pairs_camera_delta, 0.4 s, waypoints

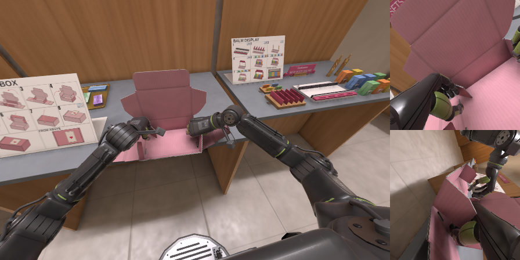R -1 23 661, -19 24 95, -97 14 -22, 0, tips 14 41 123, 20 53 126, 5 52 124, -12 51 121, -28 50 110. L -208 18 615, -3 47 88, 14 88 -46, 23, tips 17 -28 125, 22 -65 125, 4 -66 125, -13 -67 122, -42 -64 109. Base. Camera 1356, 0 -70 -71

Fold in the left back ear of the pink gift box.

R: position x=+2 y=+10 z=+11 rotation rx=-1.1 ry=+0.8 rz=-0.7 thumb thumb_x=+7 thumb_y=+32 thumb_z=-17 index index_x=+0 index_y=-20 index_z=-9 middle middle_x=+0 middle_y=-8 middle_z=-4 ring ring_x=+0 ring_y=-2 ring_z=-1 little little_x=+1 little_y=-2 little_z=-1 | L: position x=+16 y=-15 z=+24 rotation rx=+15.0 ry=-4.0 rz=+1.4 grip=+2 thumb thumb_x=+0 thumb_y=+0 thumb_z=+0 index index_x=-3 index_y=-2 index_z=+1 middle middle_x=+0 middle_y=+0 middle_z=+0 ring ring_x=+1 ring_y=-1 ring_z=+1 little little_x=-1 little_y=+1 little_z=+0 | base forward=+0 left=+0 turn_left=+0.0
